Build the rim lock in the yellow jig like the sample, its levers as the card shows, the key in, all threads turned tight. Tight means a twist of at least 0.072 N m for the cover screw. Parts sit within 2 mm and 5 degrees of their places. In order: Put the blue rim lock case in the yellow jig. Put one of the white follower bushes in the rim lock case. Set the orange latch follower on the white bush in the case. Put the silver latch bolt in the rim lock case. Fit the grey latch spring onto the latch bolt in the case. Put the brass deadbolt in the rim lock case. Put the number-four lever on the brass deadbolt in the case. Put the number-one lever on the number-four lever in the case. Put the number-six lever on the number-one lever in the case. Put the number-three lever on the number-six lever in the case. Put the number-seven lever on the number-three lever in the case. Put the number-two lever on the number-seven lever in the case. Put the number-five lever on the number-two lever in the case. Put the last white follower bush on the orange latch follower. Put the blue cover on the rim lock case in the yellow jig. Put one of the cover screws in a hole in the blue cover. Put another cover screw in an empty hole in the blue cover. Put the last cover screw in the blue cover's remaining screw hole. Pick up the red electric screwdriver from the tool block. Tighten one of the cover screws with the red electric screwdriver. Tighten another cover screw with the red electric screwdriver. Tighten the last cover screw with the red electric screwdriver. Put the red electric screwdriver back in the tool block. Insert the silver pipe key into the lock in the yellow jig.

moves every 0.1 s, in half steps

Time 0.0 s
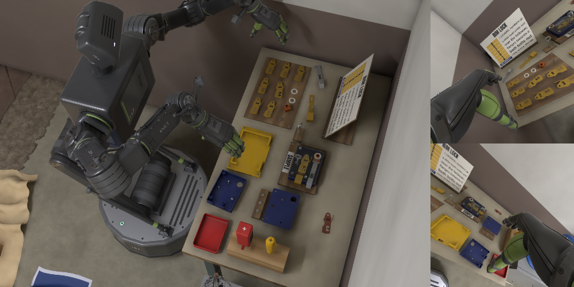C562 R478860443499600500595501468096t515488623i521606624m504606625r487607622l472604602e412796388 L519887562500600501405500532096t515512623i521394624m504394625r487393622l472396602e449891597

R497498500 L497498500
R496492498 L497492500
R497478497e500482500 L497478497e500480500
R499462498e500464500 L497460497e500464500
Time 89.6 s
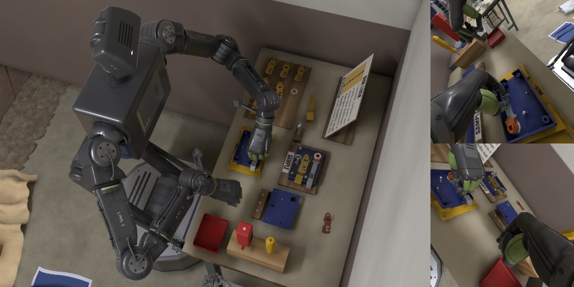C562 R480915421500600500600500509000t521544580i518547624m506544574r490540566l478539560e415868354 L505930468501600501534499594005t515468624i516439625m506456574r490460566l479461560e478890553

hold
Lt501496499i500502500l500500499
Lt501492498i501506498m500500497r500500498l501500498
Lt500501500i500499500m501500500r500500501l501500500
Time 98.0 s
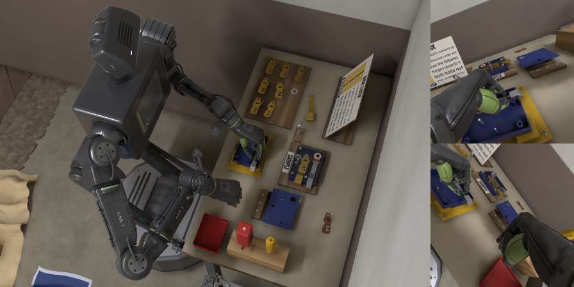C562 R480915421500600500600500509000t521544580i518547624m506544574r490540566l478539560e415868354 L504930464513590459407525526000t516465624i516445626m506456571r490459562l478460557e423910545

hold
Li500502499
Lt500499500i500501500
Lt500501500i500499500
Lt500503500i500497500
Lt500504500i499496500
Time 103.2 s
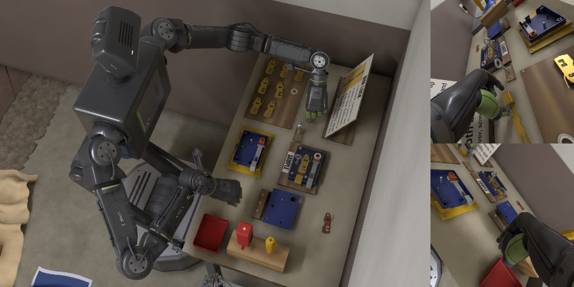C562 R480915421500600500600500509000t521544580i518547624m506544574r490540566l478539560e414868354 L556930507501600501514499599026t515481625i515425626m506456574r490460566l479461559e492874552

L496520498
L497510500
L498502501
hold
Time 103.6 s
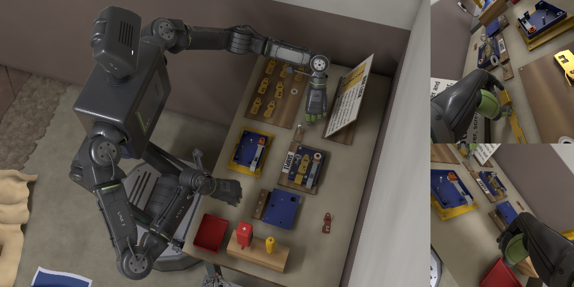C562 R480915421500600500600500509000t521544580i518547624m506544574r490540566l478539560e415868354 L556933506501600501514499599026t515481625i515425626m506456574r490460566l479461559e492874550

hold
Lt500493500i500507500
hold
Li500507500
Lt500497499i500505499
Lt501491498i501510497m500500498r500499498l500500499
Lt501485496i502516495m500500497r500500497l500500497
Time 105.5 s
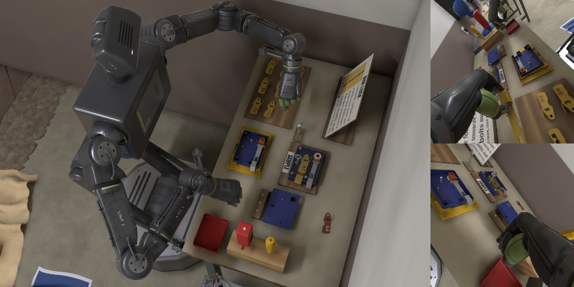C562 R480915421500600500600500509000t521544580i518547624m506544574r490540566l478539560e414868354 L530904503507600498522500598017t515476624i515433625m506455563r491459557l479459551e480869574

L407502446497506497500
L412514442497506497500r500498499l500499500
L418522439497506497500
L424530434497506497500
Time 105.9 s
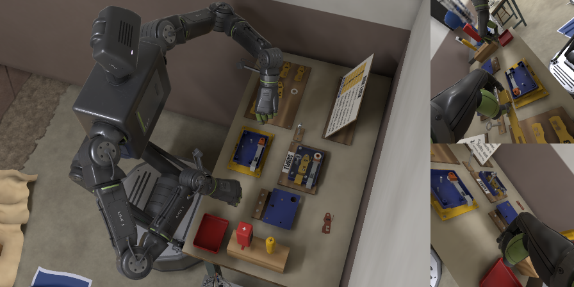C562 R480915421500600500600500509000t521544580i518547624m506544574r490540566l478539560e415868354 L513907492509600497526501597017t515476624i515433625m506455562r490458556l478458551e476873575

L429534432497506497500
L435538429496506495500
L444540427496506495500
L454538429497506497500
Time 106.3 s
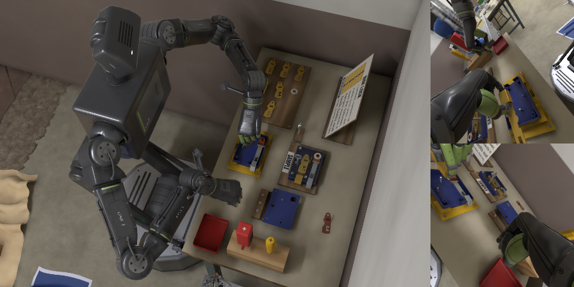C562 R480915421500600500600500509000t521544580i518547624m506544574r490540566l478539560e415868354 L498917474512599494531502595017t515476624i515433625m506455562r490457556l478458551e476883567

L465532435497506497500
L476524449
L485516465500502497500
L493508483
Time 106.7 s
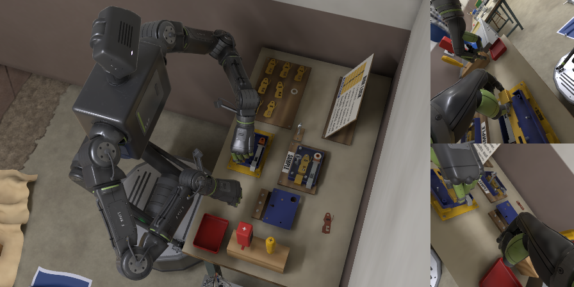C562 R480915421500600500600500509000t521544580i518547624m506544574r490540566l478539560e415868354 L493923462513599493533502594017t515476624i515433625m506455562r490457556l478458551e476889557

hold
hold
hold
hold
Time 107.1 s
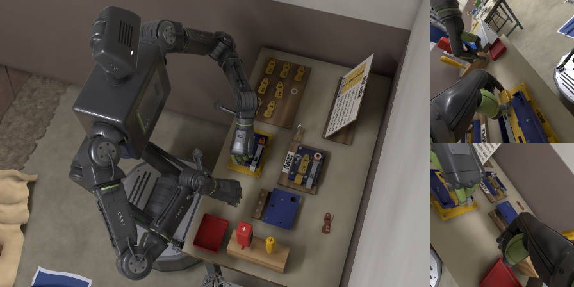C562 R480915421500600500600500509000t521544580i518547624m506544574r490540566l478539560e415868354 L492924461514599493534502594017t515476624i515433625m506455562r490457556l478458551e476890556

hold
L498502501502498499500
L497506500504496499500
L497506500
L498504501502500499500
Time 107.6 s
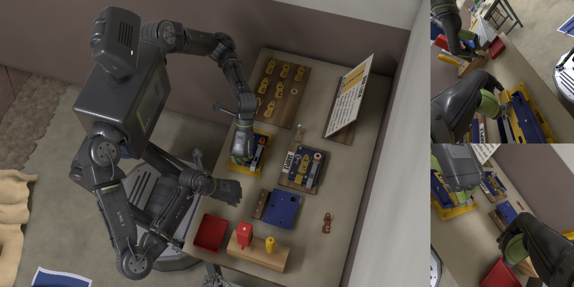C562 R480915421500600500600500509000t521544580i518547624m506544574r490540566l478539560e415868354 L492925461514599495532500595017t515476624i515433625m506455562r490457556l478458551e476890556

L498502501
L500500500
hold
L500498500
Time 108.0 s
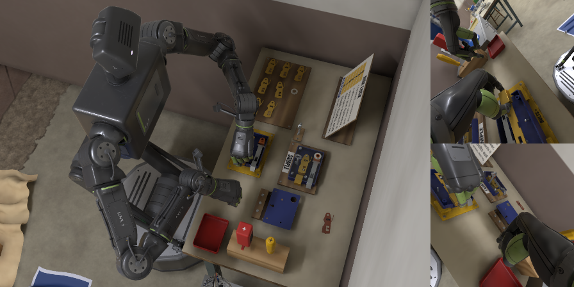C562 R480915421500600500600500509000t521544580i518547624m506544574r490540566l478539560e415868354 L493926461514599496532500595017t515476624i515433625m506455562r490457556l478458551e475890555

L500500500
L497500500
L494500502
L494500502
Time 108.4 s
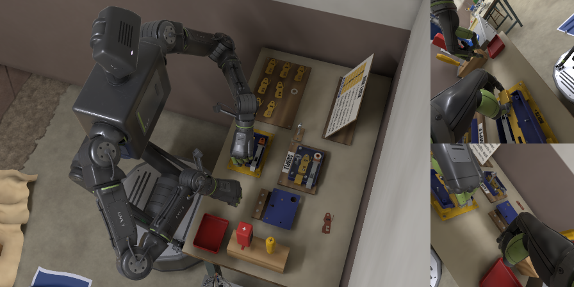C562 R480915421500600500600500509000t521544580i518547624m506544574r490540566l478539560e415868354 L493926461514599495532500595017t515476624i515433625m506455562r490457556l478458551e475890556

L498502501503500503500
L500504500504500507500
L502504499506500510500
L503506497508500512500
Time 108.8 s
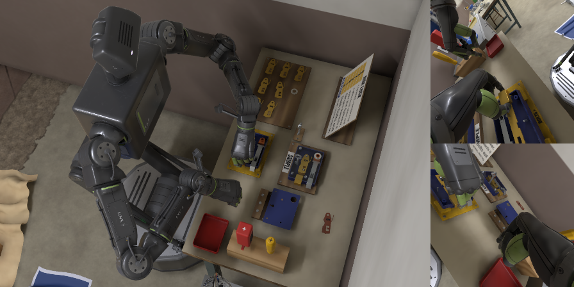C562 R480915421500600500600500509000t521544580i518547624m506544574r490540566l478539560e415868354 L493928461510600498532499595017t515476624i515433625m506455562r490457556l478458551e476890554

L503508497508500512500
L502508499507500508500
L500506497504500505500
L499504498
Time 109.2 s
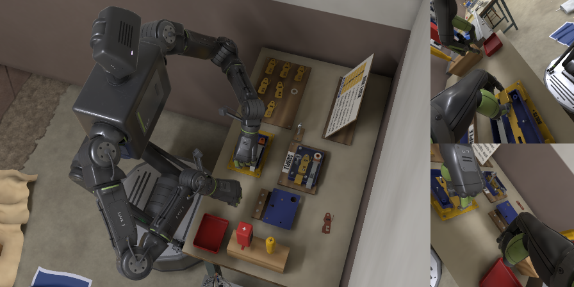C562 R480915421500600500600500509000t521544580i518547624m506544574r490540566l478539560e415868354 L493930460503600503532496595017t515476624i515433625m506455562r490457556l478458551e478891550

L497504497502500499500
L497502497502500499500
hold
hold
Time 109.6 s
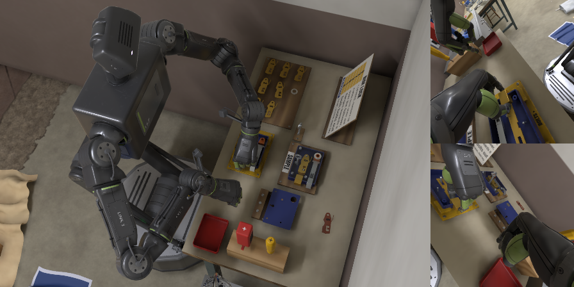C562 R480915421500600500600500509000t521544580i518547624m506544574r490540566l478539560e415868354 L493931460503600504532496595017t515476624i515433625m506455562r490457556l478458551e478891550

Lt502489498i501510498
Lt500496499i500504499
L497498500t500501500i500499500
Lt500503500i500497500
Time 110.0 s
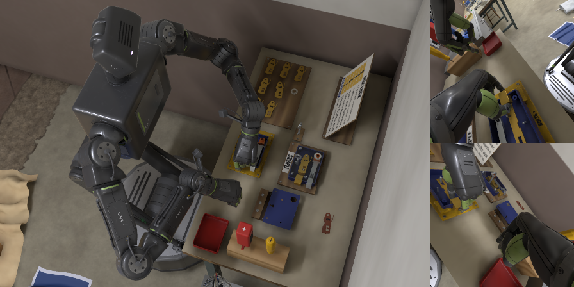C562 R480915421500600500600500509000t521544580i518547624m506544574r490540566l478539560e415868354 L493931460503600504532496595019t515477624i515432626m506455562r490457556l478458551e478891550

Lt500504500i500495500
hold
hold
Li500498500m500501505r500501502l500500502
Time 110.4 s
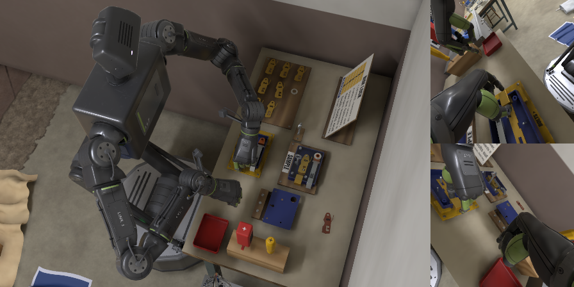C562 R480915421500600500600500509000t521544580i518547624m506544574r490540566l478539560e415868354 L493931460503600504532496595024t515480624i515427626m506455562r490457556l478458551e478891550

L498496501i500499500m500501506r500502506l501502505
L498488501m500500506r500501505l500502503
L498480501m500500506r500503505l501502505
L498478501m500500505r500502504l500500503
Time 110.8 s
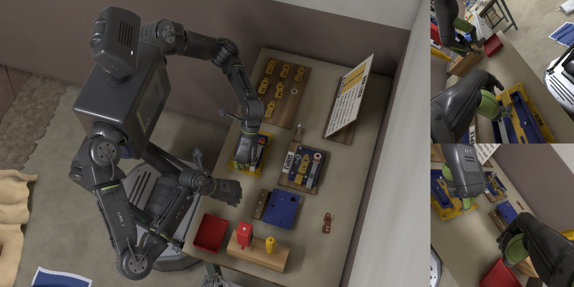C562 R480915421500600500600500509000t521544580i518547624m506544574r490540566l478539560e415868354 L493928460503600504532496595025t515481624i515426626m506456570r490460562l479460556e479891550

L498482501m500501505
L500488503m500500502r500500502l500500502
Lm500500501l500501502
Lm500500501r500499501
Lr500499501
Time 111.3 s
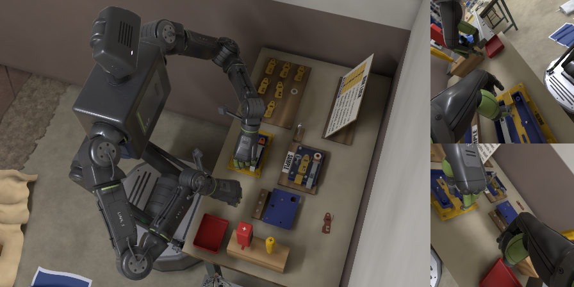C562 R480915421500600500600500509000t521544580i518547624m506544574r490540566l478539560e415868354 L493926460503600504532496595024t515481624i515426626m506457574r490460565l478461559e479890550

hold
Le485518489
Le469534479
L497498500e461540473
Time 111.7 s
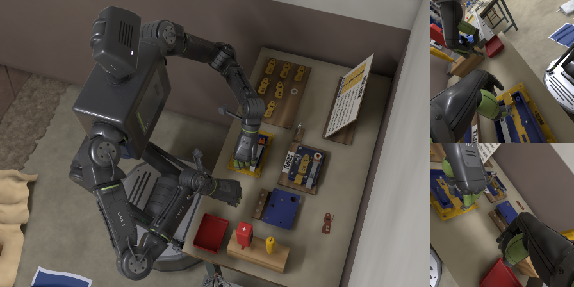C562 R480915421500600500600500509000t521544580i518547624m506544574r490540566l478539560e415868354 L493926460503600503532496595024t515481624i515426626m506457574r490460566l478461559e476894548

Lt500499500e461538470
Le462534469
hold
hold
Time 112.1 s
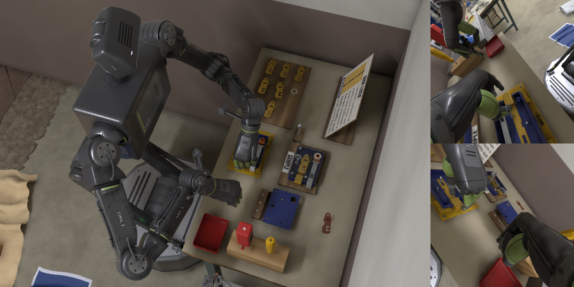C562 R480915421500600500600500509000t521544580i518547624m506544574r490540566l478539560e415868354 L493926460503600503532496595024t515480624i515426626m506457574r490460566l478461559e469900542

Le495502497
hold
hold
L498494501
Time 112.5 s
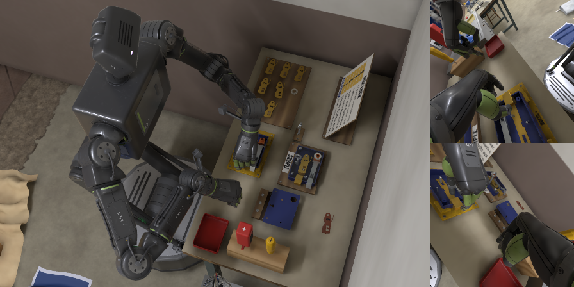C562 R480915421500600500600500509000t521544580i518547624m506544574r490540566l478539560e414868354 L493926460503600504532496594023t515480624i515426626m506457574r490460566l478461559e468900541

L498490501
hold
L498496501
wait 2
Lt500501500i500498500
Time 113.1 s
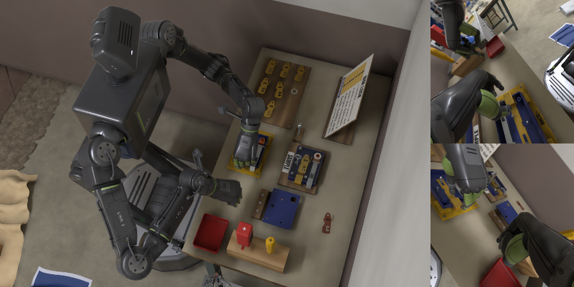C562 R480915421500600500600500509000t521544580i518547624m506544574r490540566l478539560e415868354 L493925460503600504532496594024t515480624i515426626m506457574r490460566l478461559e469900541

Lt500508501i499491501
Lt500519502i500480501
Lt500525500i500476499
Lt501524497i501478497
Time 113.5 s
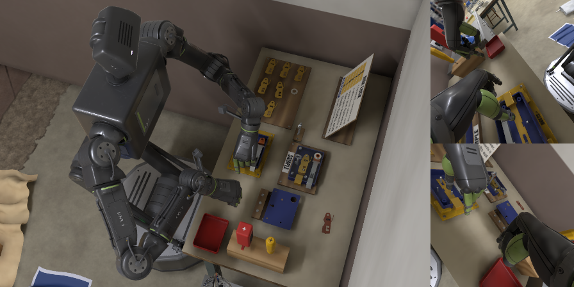C562 R480915421500600500600500509000t521544580i518547624m506544574r490540566l478539560e415868354 L493925460503600504532496594056t515501626i515404626m506457574r490460566l478461559e469900541

Lt500515497
Lt500508498
hold
hold
L510492523500488500500t500489501i500511501
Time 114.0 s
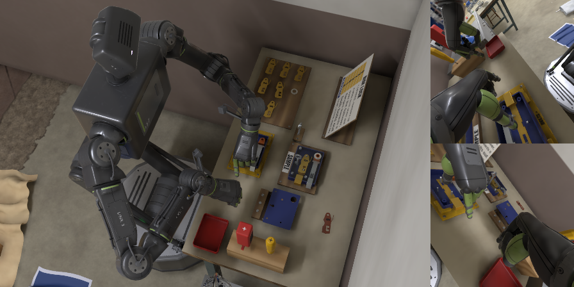C562 R480915421500600500600500509000t521544580i518547624m506544574r490540566l478539560e415868354 L493925460503600504532496594072t515512623i515394624m506457574r490460566l478461559e469900541

L522488550497476500500
L528488568497470500500t500487501i500513501
L532488579499466498500t500490497i499513490
L536490580499462498500t500489490i500514485
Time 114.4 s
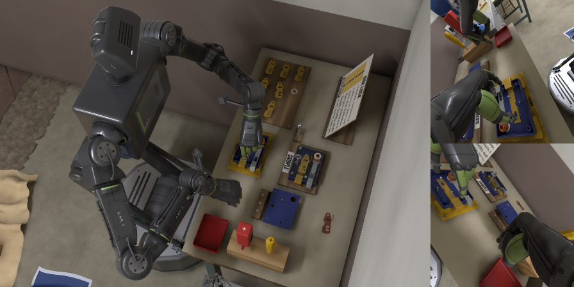C562 R480915421500600500600500509000t521544580i518547624m506544574r490540566l478539560e414868354 L499923473503600503511497599048t515498624i515411624m506457574r490460566l478461559e464898554

L536492580498462501500t501487483i501511484e465490560
L536494580498464501500t501491485i502509490
L536496580499464498500t501489491i501508497
L536498580499462498500t500496497i500503499
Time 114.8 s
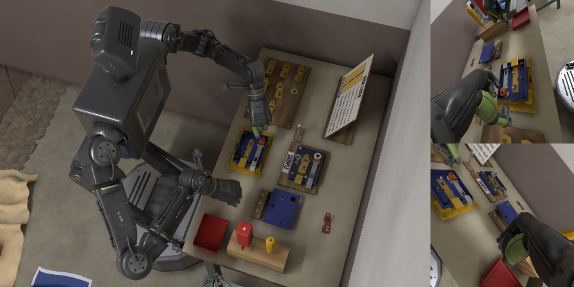C562 R480915421500600500600500509000t521544580i518547624m506544574r490540566l478539560e415868354 L507921491502600502483499598027t516483607i517426608m506457574r490460566l478461559e456895567

L534500582500462500500t500497499i500503500
L533502580500464500500t500497500e461488534
L534504579499464498500t500499500i500501500
L534506579499462498500t500497499i501504499m500500499l501500499
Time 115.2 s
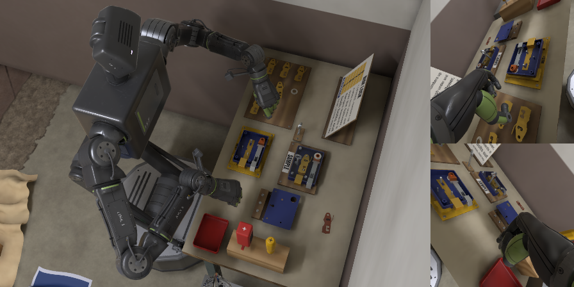C562 R480915421500600500600500509000t521544580i518547624m506544574r490540566l478539560e415868354 L514922509502600500455501590021t516479607i517429608m506457574r490460566l478461559e447892576

L534506582500462500500t500498500i500501500m499500500l501500500
L533506580500464500500t500497499i500503499m500500499
L533508577500464497500t501499500i500498500m500500501
L533512577500462497500e474506501
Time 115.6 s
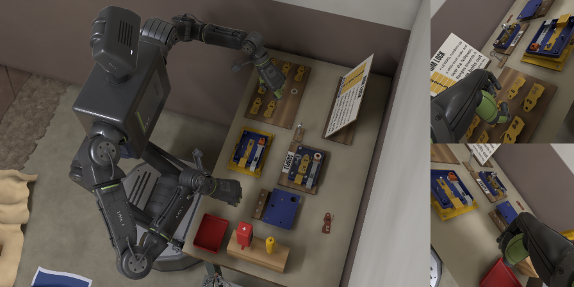C562 R480915421500600500600500509000t521544580i518547624m506544574r490540566l478539560e415868354 L521923525502600500435501576018t516477606i517431607m506457574r490460566l479461559e440890579

L533512577500462500500t500501500e480508496
L534514579500464500500e488506495
L533516577499464498500m500500499
L528516568500466500500
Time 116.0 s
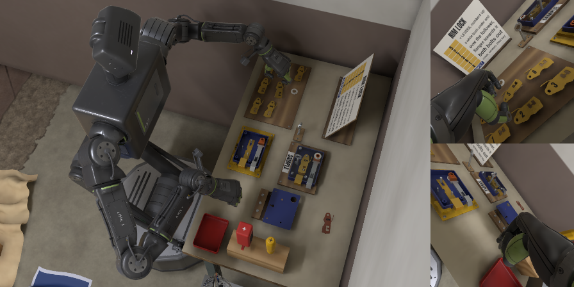C562 R480915421500600500600500509000t521544580i518547624m506544574r490540566l478539560e415868354 L529927542503600500416502554019t517477606i517429607m506457575r490460566l479461559e437892578

L524514558502472499500
L520510544502478499500
L514506531500484500500
L506502516500492500500
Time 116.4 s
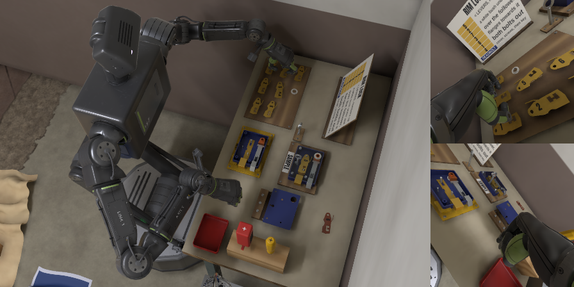C562 R480915421500600500600500509000t521544580i518547624m506544574r490540566l478539560e415868354 L534930555503600500406503535019t517477606i517429607m506457574r490460566l479461559e437892577

hold
hold
hold
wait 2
L497498497
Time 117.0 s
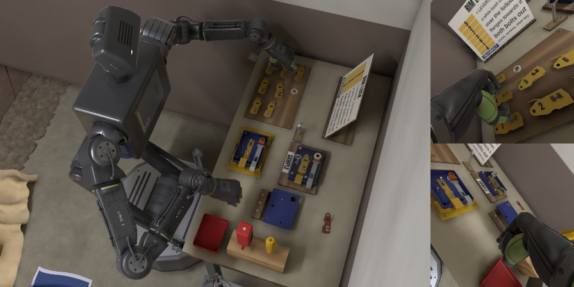C562 R480915421500600500600500509000t521544580i518547624m506544574r490540566l478539560e415868354 L534930556503600500406503534019t517477606i517429607m506457574r490460566l479461559e437893577

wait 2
L499496498
hold
L499498498
L503508495
L508518493
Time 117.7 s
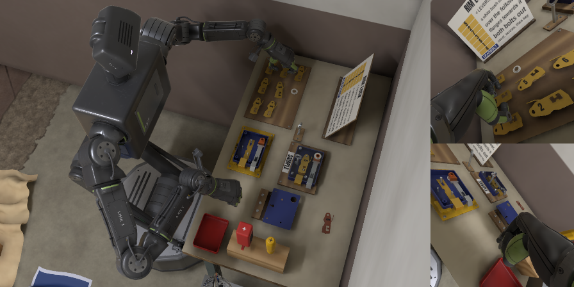C562 R480915421500600500600500509000t521544580i518547624m506544574r490540566l478539560e415868354 L535931555503600500406503534019t517477606i517429607m506457574r490460566l479461559e437893577

L505522496
L500518500502500499500
L497510500
hold
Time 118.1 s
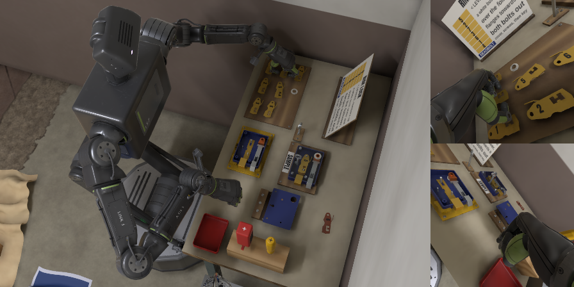C562 R480915421500600500600500509000t521544580i518547624m506544574r490540566l478539560e415868354 L535935555503600500406503535019t517477606i517429607m506457574r490460566l479461559e437894576

hold
Lt501495500i500505500
Lt501494500i500502500
Lt500497499i500503499m500500499r500500499l500500499
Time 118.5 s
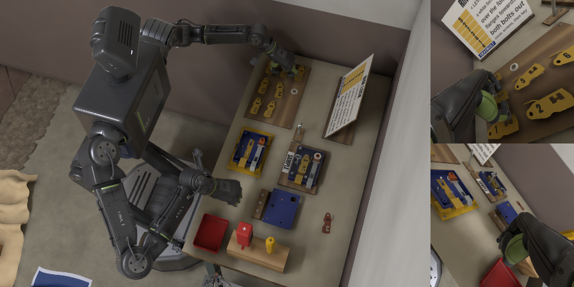C562 R480915421500600500600500509000t521544580i518547624m506544574r490540566l478539560e415868354 L535936555503600500406503535015t517474606i517432607m506457574r490460566l479461559e437894576

Lt500496499i500504499m500500497r500500497l500500497
Lt500496499i501505499
Lm500500497r500500497l501500497
Lt501496499i501505499m500500497r500500497l501499498
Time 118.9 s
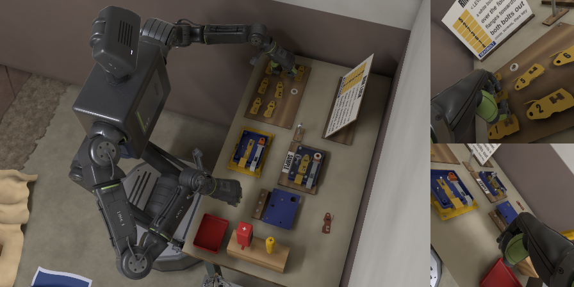C562 R480915421500600500600500509000t521544580i518547624m506544574r490540566l478539560e415868354 L535935555503600500406503534011t517471606i518434607m506457570r490460562l479461556e437894576

Lt501495499m500500497l501499498
L499496498m500500497r500500497l500500498
L498482494t501494498i501506498m500500497l500500498
L492468485t500494498m500500497r499500497l500500498
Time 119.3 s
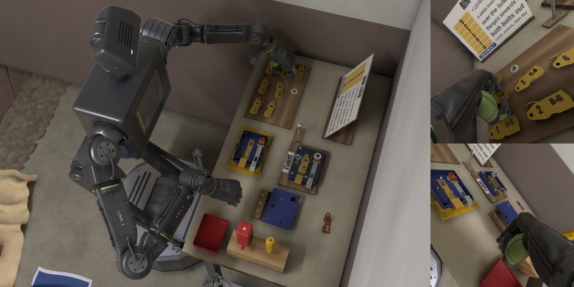C562 R480915421500600500600500509000t521544580i518547624m506544574r490540566l478539560e415868354 L535934554503600500406503535011t518471606i518434607m506456567r491460559l479460554e437894576

L480468462m500500497l500499498
L467474435
L459478416m500499498r500499499l500499499
L455478409
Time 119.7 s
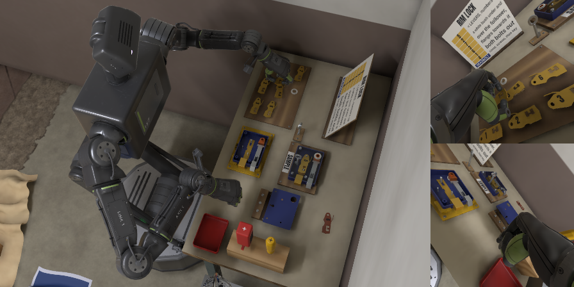C562 R480915421500600500600500509000t521544580i518547624m506544574r490540566l478539560e415868354 L528928539503600501406503534011t517471607i518434607m506456564r490459557l478459552e435896573

L454480405
L455484406m500499499r500499499l500499499
L455488406e496530453
L455490406e498530446
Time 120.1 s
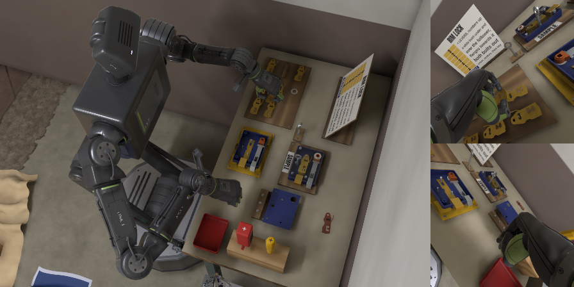C562 R480915421500600500600500509000t521544580i518547624m506544574r490540566l478539560e415868354 L519925518503600501406503534011t517471607i518434607m506455563r490458556l478458551e433902565

L455492406498502501500r500498499e497528444
L455494403
L454498405
L454500405
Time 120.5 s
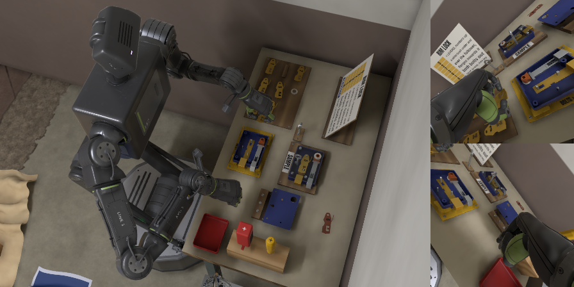C562 R480915421500600500600500509000t521544580i518547624m506544574r490540566l478539560e415868354 L509925496503600500406503535011t517471607i518434607m506455563r490457556l478458551e432908552

L455504406
L457506408e498514446
L459510416e515506471
L464512428e525502483
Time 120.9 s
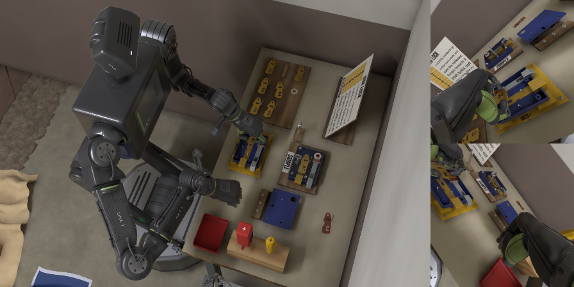C562 R480915421500600500600500509000t521544580i518547624m506544574r490540566l478539560e415868354 L501927477503600501406503535011t517471607i518434607m506455563r490457556l478458551e433911540

L472510447e518502484
L480506465e514500488
L489502481e509500495
L496500495
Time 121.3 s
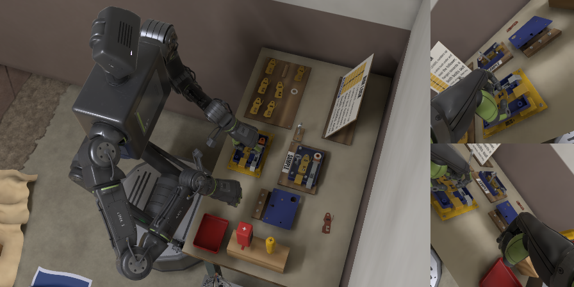C562 R480915421500600500600500509000t521544580i518547624m506544574r490540566l478539560e415868354 L497929470503600501406503535011t517471607i518434607m506455563r490457556l478458551e436911538

hold
hold
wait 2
L500500506
hold
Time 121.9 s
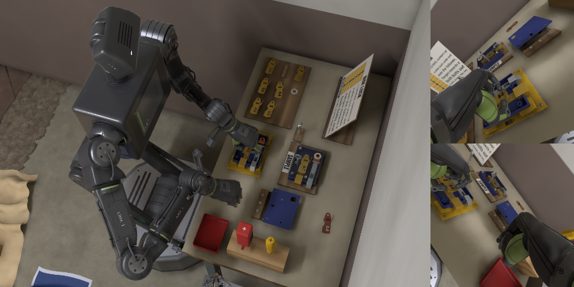C562 R480915421500600500600500509000t521544580i518547624m506544574r490540566l478539560e415868354 L497929470503600500406503535011t517471607i518434607m506455563r490457556l478458551e436911538

hold
hold
L498502501513500499500
L497508500524500497500e532498482
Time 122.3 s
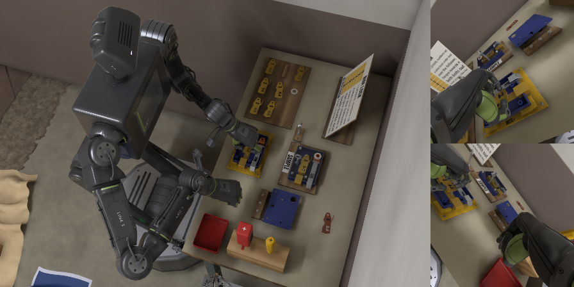C562 R480915421500600500600500509000t521544580i518547624m506544574r490540566l478539560e415868354 L497929470503600504406501535011t517471607i518434607m506455563r490457556l478458551e437911537

L497508497526500499500e545496487
L500508500523500499500e536496487
L498508501514502501500
L497508500505502503500
